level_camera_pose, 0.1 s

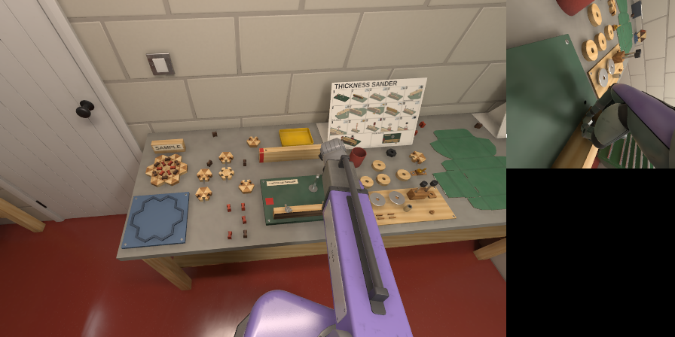R 348 783 439, -12 84 -53, 98 20 9, 0, tips 15 34 121, 16 61 122, 6 34 82, -9 30 75, -17 31 66. Base. Camera 829, 0 80 60, 100 0 0
R587696360488584447598520509000t500500500i500500500m500500500r500500500l500500500 B500500500

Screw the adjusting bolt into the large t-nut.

R586696359532584456595468508000t502512496i502487497m500498496r500499497l501499496
